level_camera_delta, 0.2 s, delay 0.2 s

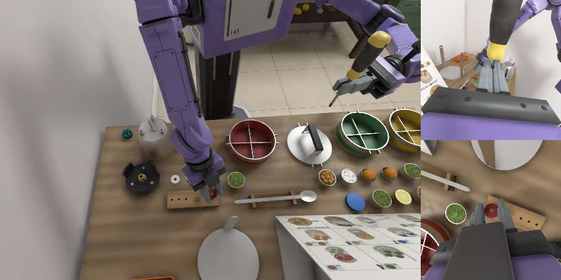R 12 609 179, 23 91 -34, -82 0 -57, 29. L 302 376 356, -93 1 -37, -37 0 93, 5. Base. Camera 674, 1 87 50, 100 -1 0

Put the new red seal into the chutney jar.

R527416518516534503497 L500500501500500500495 B500500500
